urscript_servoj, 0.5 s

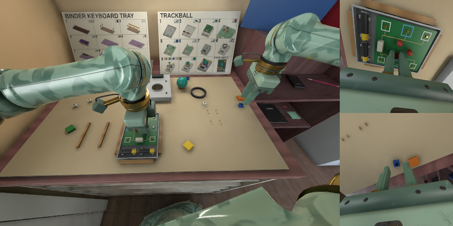R joints 137 80 -115 119 135 -113 12, 438 -393 56, 0 0 -100, 89 -45 0, 31. L joints 105 15 -84 111 131 -118 31, 423 5 36, -1 0 -100, 97 -25 -1, 10. Torso joints 189. Base. Head -16 51. Camera 209 -21 365, 60 -17 -78, -27 -96 0
servoj([2.3942, 1.4002, -2.0063, 2.0696, 2.3481, -1.9784, 0.2040]) # right
rq_move(184) # right
servoj([1.8375, 0.2575, -1.4688, 1.9345, 2.2948, -2.0512, 0.5476]) # left
rq_move(231) # left
set_torso([0.189])
set_base([0.000, 0.000, 0.0000])
set_head([-0.2770, 0.8931])

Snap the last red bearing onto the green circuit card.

servoj([2.3154, 1.4107, -2.0188, 2.0752, 2.2478, -1.8835, 0.1501]) # right
servoj([1.8333, 0.2566, -1.4714, 1.9331, 2.2885, -2.0501, 0.5468]) # left
rq_move(254) # left
set_base([0.000, 0.000, -0.0005])
